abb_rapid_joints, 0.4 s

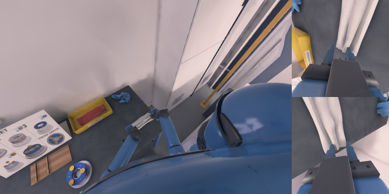R joints 11 -12 99 17 -57 -121, 471 -234 35, 54 15 -83, 80 21 56, 38. L joints -50 -3 90 -31 -75 -20, 414 -10 36, 53 14 -83, -81 -21 -55, 38. Torso joints 822. Base. Camera 97 -28 888, 54 -22 -81, -38 -92 0
T_ROB_R: MoveAbsJ [10.7,-11.9,99.1,16.9,-57.3,-120.8], vmax, fine, tool0;
T_ROB_R: g_MoveTo 37.5;
T_ROB_L: MoveAbsJ [-50.2,-2.8,90.4,-31.4,-74.6,-20.0], vmax, fine, tool0;
T_ROB_L: g_MoveTo 38.4;
Set_torso [822.0];
Set_base [0.0,0.0,0.0];

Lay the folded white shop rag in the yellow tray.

T_ROB_R: MoveAbsJ [10.1,-11.0,99.4,14.9,-60.5,-119.0], vmax, fine, tool0;
T_ROB_R: g_MoveTo 49.5;
T_ROB_L: MoveAbsJ [-49.1,-2.3,90.8,-28.7,-75.8,-22.1], vmax, fine, tool0;
T_ROB_L: g_MoveTo 50.4;
Set_base [-0.2,-0.1,0.0];
